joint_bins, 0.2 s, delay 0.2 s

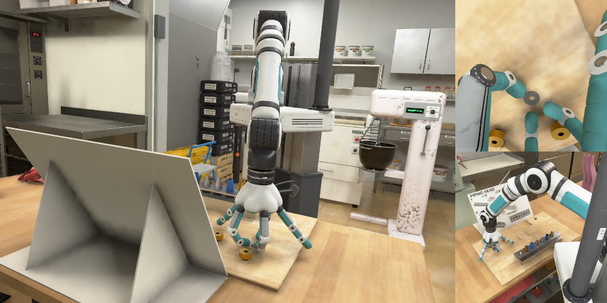R joints -54 62 75 0 43 20, 429 518 15, 0 0 -100, 82 57 0, 32, tips 0 -24 133, 111 -36 131, 14 20 133, -14 20 133, -111 -36 131. Torso joints 821. Base. Camera 830 1071 361, -48 -85 -19, -87 48 6

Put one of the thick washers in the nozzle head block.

128 128 128 128 128 128 29 128 130 128 128 128 128 127 126 128 129 126 128 128 128 128 128 128 128 128
